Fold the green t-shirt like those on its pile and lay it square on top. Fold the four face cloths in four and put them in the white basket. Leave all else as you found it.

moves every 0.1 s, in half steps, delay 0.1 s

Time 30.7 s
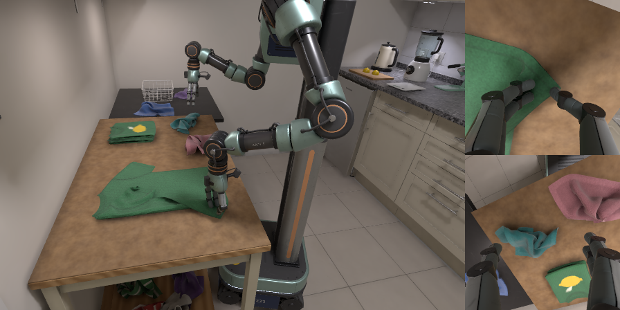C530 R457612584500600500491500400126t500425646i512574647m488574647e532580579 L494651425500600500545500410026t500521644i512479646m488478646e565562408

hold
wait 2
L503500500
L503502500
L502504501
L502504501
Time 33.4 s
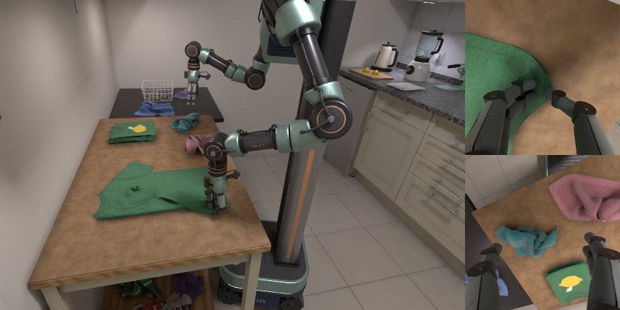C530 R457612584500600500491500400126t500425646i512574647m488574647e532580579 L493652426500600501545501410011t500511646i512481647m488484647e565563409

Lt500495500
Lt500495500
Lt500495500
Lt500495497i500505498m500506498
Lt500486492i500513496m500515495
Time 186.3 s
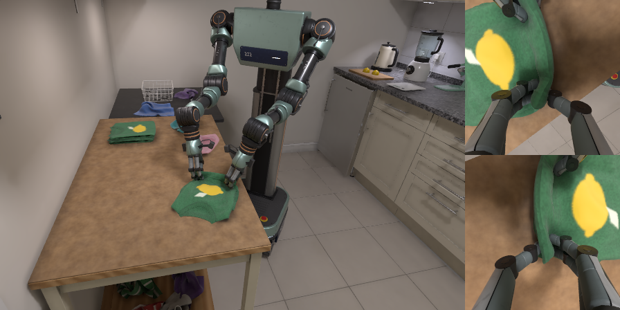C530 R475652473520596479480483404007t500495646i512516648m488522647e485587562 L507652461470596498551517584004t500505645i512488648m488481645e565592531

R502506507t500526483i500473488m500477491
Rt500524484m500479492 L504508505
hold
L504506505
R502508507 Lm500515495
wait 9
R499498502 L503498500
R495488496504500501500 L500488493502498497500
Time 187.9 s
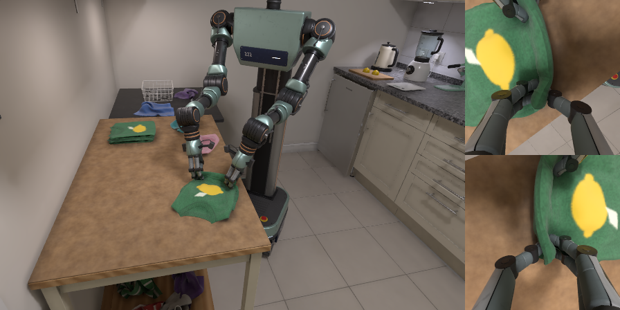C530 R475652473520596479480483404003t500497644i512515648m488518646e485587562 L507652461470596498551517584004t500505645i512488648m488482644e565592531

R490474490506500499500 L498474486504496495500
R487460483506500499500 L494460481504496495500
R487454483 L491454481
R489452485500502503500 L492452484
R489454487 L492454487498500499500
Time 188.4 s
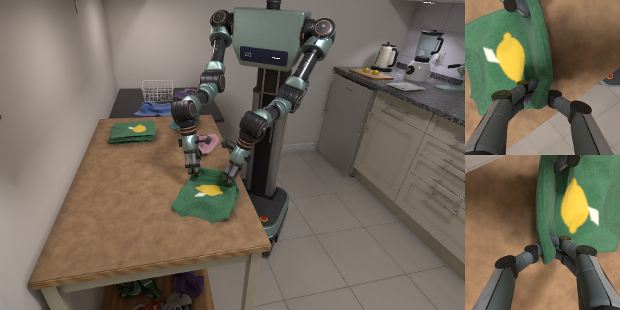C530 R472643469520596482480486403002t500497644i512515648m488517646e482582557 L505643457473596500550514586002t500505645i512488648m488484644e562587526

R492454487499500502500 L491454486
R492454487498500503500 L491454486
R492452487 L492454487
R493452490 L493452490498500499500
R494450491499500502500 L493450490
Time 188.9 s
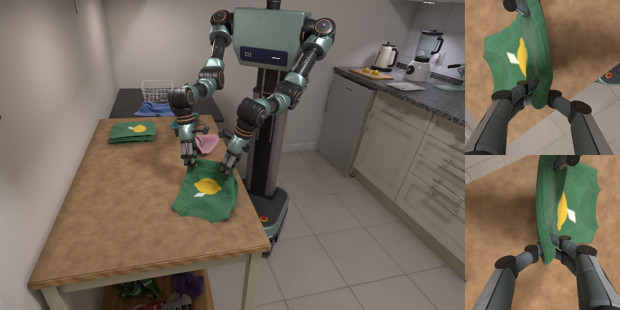C530 R470631465518596481479485403002t500497644i512515648m488517646e481578554 L503631452474597499550514586002t500505645i512488648m488484644e560582521

R493452492 L493452492
R494450491 L493450492
R495452494500500503500 L495452494
R495450494 L493448492
R496450495 L496450495497500500500
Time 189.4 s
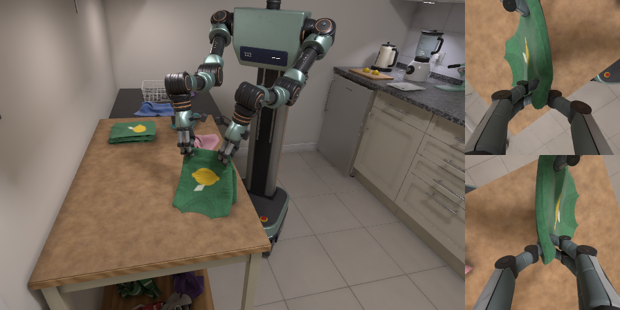C530 R468618462516597481480484403002t500497644i512515648m488517646e480573550 L500618449474597499550514586002t500505645i512488648m488484644e557577518

R497448498 L498450499
R499450502 L499450502
R499450504499500502500 L500448503
R501450506 L501448506
R500450507 L500452507
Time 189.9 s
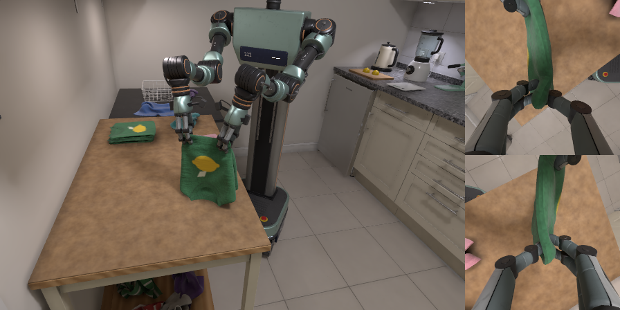C530 R467605461516597480480484404002t500497644i512515648m488517646e479569548 L500605449474597497549516586002t500505645i512488648m488484644e555573516

R500458507 L500460507
R500472507 L501472506
R501486506 L502484504
hold
L500498503
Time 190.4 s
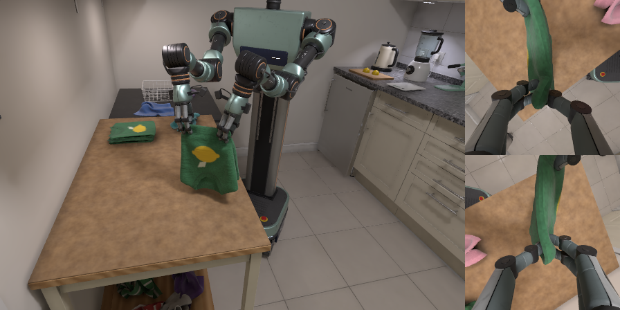C530 R467597462516597480480484404002t500497644i512515648m488517646e479567546 L500597450474597497549516586002t500505645i512488648m488484644e554570515

hold
hold
hold
hold
hold
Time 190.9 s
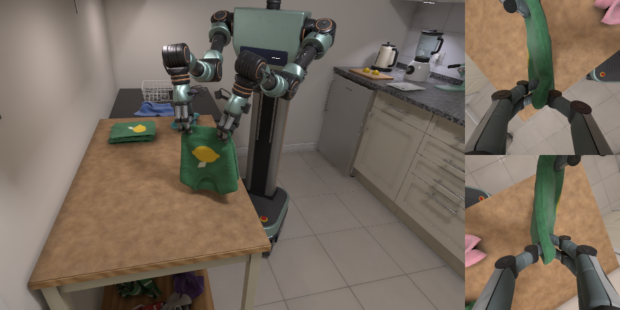C530 R467597462516597480480484403002t500497644i512515648m488517646e479567546 L499597450474597497549516586002t500505645i512488648m488484644e553570515

hold
hold
R500496503
hold
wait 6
R500488503e498486499 L502486501e501484496
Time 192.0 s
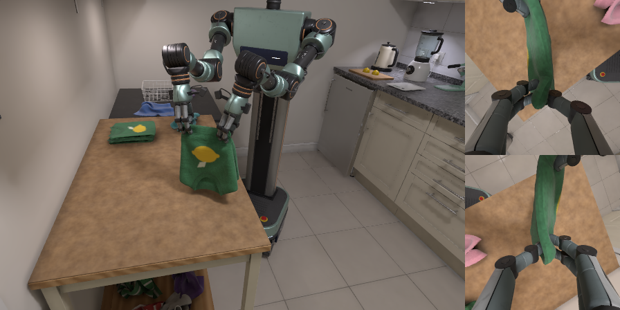C530 R467597462516597480480484403002t500497644i512515648m488517646e479567546 L499597450474597497549516586002t500505645i512488648m488484644e553570515

R500470503e498470499 L502470501e501468496
R502456504e497458498 L502458504e500456497
R502458504e498456499 L504458505e500456497
R502464504e498458499 L502462504e500458497
R500480503e497476498 L500480503e501474496
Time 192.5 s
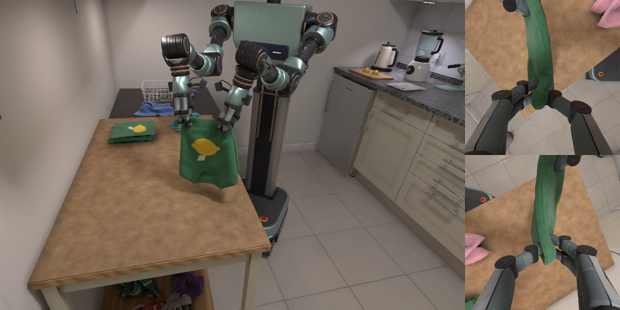C530 R467589462516597480480483404002t500497644i512515648m488517646e479559546 L499589450474597497549516586002t500505645i512488648m488484644e553563515

hold
hold
L502496501
hold
R502496504
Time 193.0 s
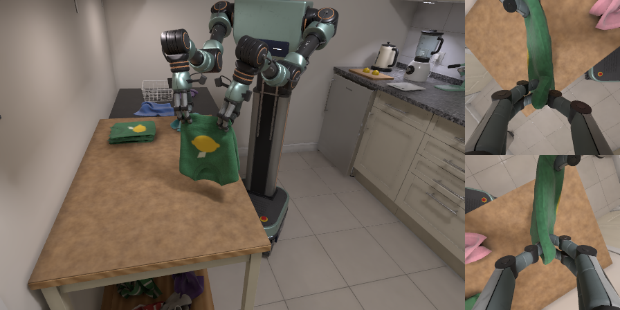C530 R467587462516597480480484403002t500497644i512515648m488517646e479557546 L499587450474597498549515586002t500505645i512488648m488484644e553560515

hold
hold
R496498495496500502500 L498498493497500500500
R493496485492500504500 L495496486493498502500
R489496477489500505500 L491496479489498505500
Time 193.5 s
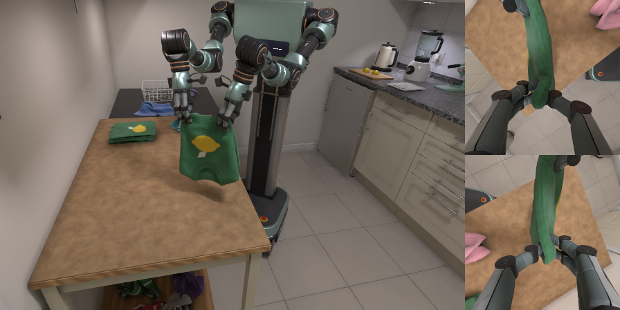C530 R467587462515597479480482404002t500497644i512515648m488517646e479557546 L499587449474596497549516585002t500505645i512488648m488484644e553560514

R486494472485500507500 L487496473488498506500
R484494468482500507500 L487494471485496507500
R485494469484500508500 L487496471485496507500
R485494469484500508500 L487496471485498507500
R485494467484500508500 L486494468484498508500
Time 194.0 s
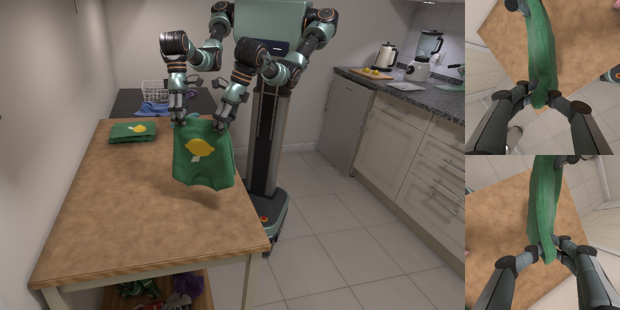C530 R463586453510594467481469407002t500497644i512515648m488517646e478555546 L495587441469594485546528584002t500505645i512488648m488484644e553559514

R484496468484502508500 L487494471484496508500
R485494469484502505500 L487496471487496508500
R489494477486500505500 L489496477489498505500
R493496485491500506500 L493494485492498504500m500514495
R498498493 L496496495
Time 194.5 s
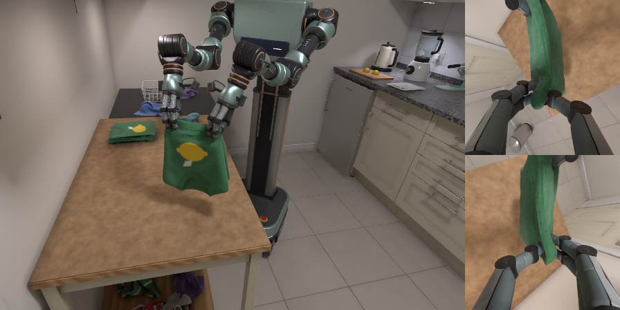C530 R458586443504589454483456412002t500497644i512516648m488518646e477554545 L491586432464589473541541581002t500505644i512488648m488483644e553557512

R500496500497500500500 L502498501497500500500
hold
hold
hold
hold
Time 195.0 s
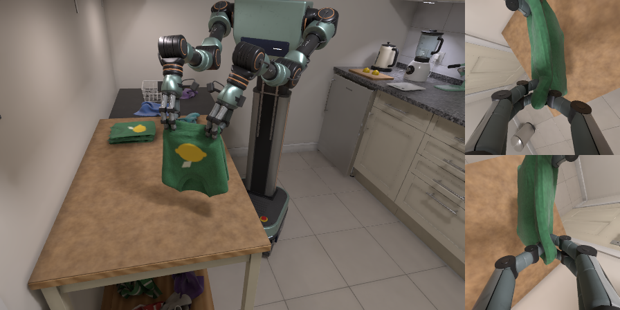C530 R458586442503588452483453413002t500497644i512516648m488518646e477554545 L491586431463588471541544580002t500505645i512488648m488484645e553558513

hold
R502498504
hold
hold
hold
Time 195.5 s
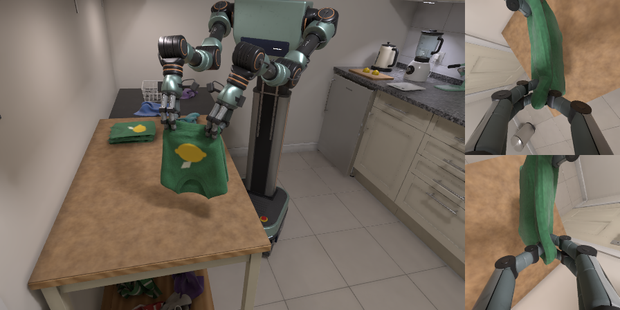C530 R458586442503588452483453413002t500497644i512516648m488518646e477554545 L491586431463588471541544580002t500505645i512488648m488484645e553558513

hold
B500500499
B501500493
B501501483
B502503473
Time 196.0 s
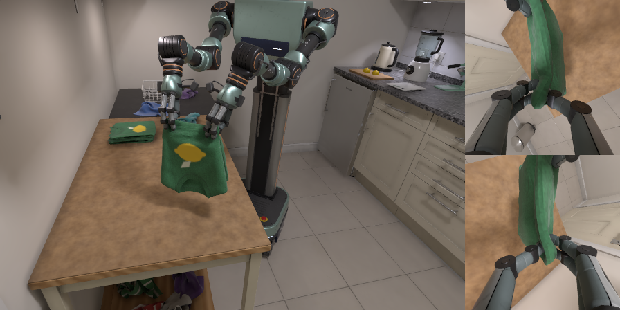C530 R457586443502588452483453413002t500497644i512516648m488518646e477554546 L489586431463588471541544580002t500505645i512488648m488484645e553558513

B503504465
B505504456
B505504447
B505505441
B506506433
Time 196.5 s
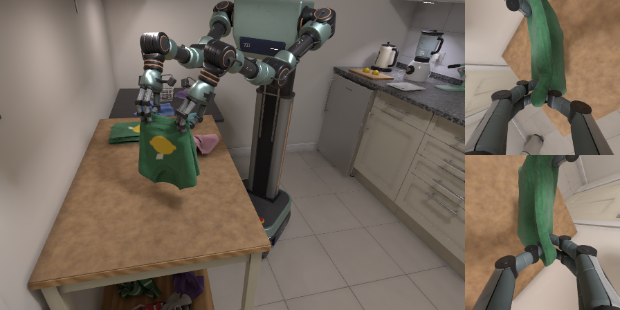C530 R434586456495588452470453417002t500497644i512516648m488518646e469554555 L465586439459588477552544573002t500505645i512488648m488484645e540558511

B507506428
B507506426
B507507421
B507507421
Li500527487 B508507419
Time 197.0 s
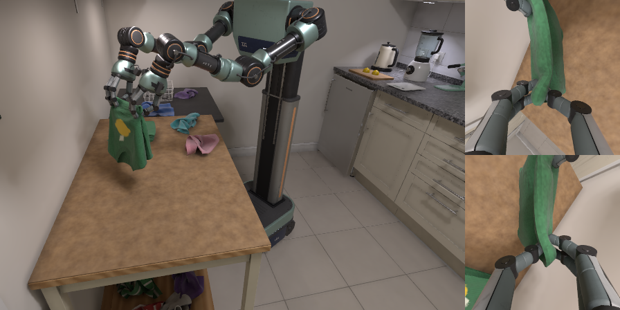C530 R399586488483588455449453428002t500497644i512515648m488517646e459554574 L424586464454588489570544556002t500505645i512488648m488484644e515558513

B508507423
B507506424
B506506429
B506506431
R505496504 B506505438
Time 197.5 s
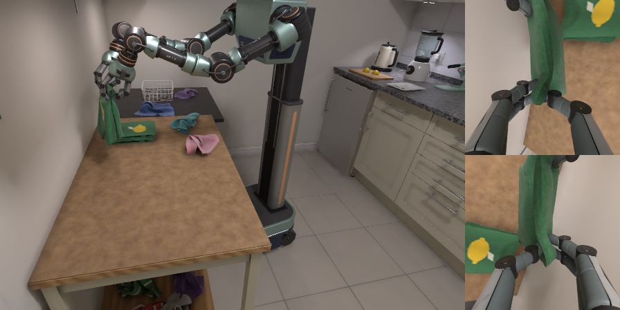C530 R371586533470588463430453446001t500497644i512515648m488517646e455554597 L388586503453588503584544533002t500505644i512488648m488484644e490558522

B505505444
B504504453
B504504460
B503503470
B502502479
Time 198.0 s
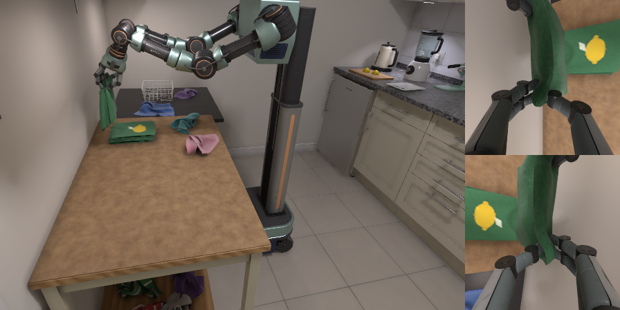C530 R361586567463588469420453462001t500497644i512515648m488517646e456554613 L372586534454588512589544516002t500505644i512488648m488484644e475558533

B501501489
hold
hold
hold
hold
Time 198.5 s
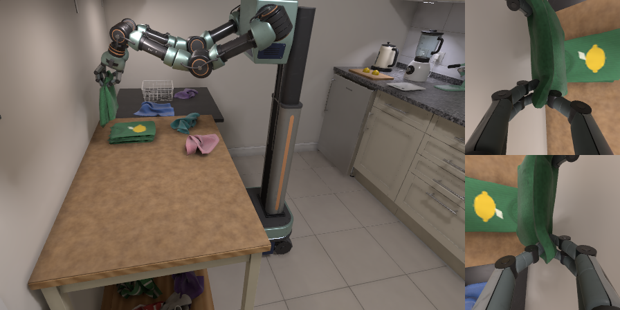C530 R360586574462588471419453465001t500497644i512515648m488517646e456554616 L369586541455588514589544512002t500505644i512488648m488484644e472558535

hold
hold
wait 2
R497498498499500502500 L497498498
R488500496498500503500 L488500496499500502500
R481502496495500506500 L480502493498500503500
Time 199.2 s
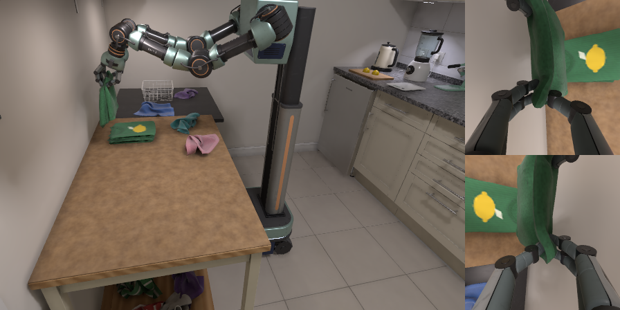C530 R360586574462587470419453465001t500497644i512515648m488517646e456554616 L369586540455588514589544512002t500505644i512488648m488484644e472557535

R475504494494500508500 L474502491498498503500
R470504493494500508500 L471502492498498503500
R470502493494500508500 L470502490498500503500
R469502492494500508500 L470502490496500505500
R471504492494500508500 L473500490
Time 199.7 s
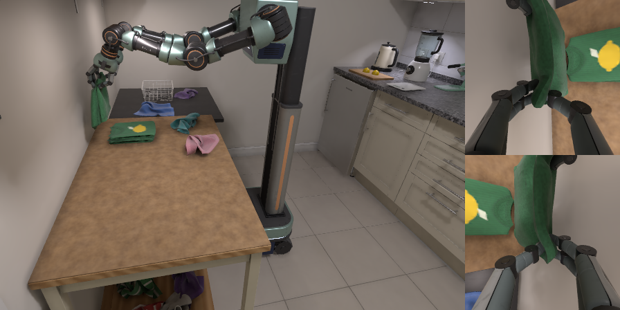C530 R351587572456583466422446467001t500498644i512515648m488517646e453548618 L361587538453587512588546512002t500505644i512488648m488484644e468549532

R480502493495500506500 L479502492498498503500
R488500496496500505500 L488498493
hold
L506496499
hold
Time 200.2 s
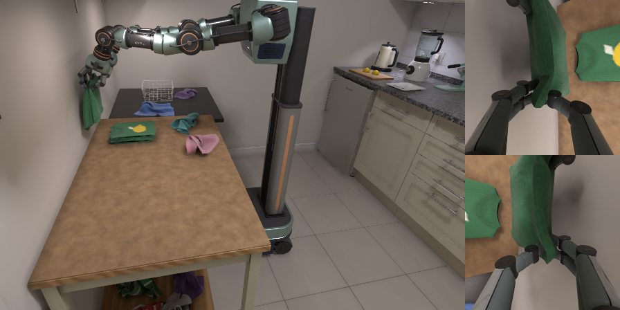C530 R345588569452580463425441469001t500498644i512515648m488517646e448536618 L354588536451586510587548512002t500505644i512488648m488484645e463535530

hold
hold
hold
hold
hold
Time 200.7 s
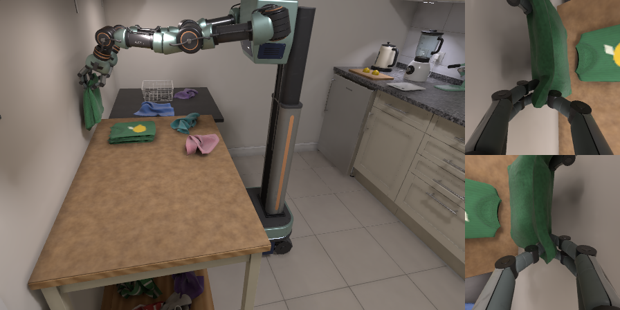C530 R345588569452580463425441469001t500498644i512515648m488517646e448536618 L354588536451586510587548512002t500505644i512488648m488484645e463534530

R514500505501500498500 L515500503498500499500
R519504504502500494500 L522506504500500497500
R525510506503498492500 L528512506501500496500
R530512510504498491500 L531512505500502493500
R535516510504498488500 L532514506500502493500
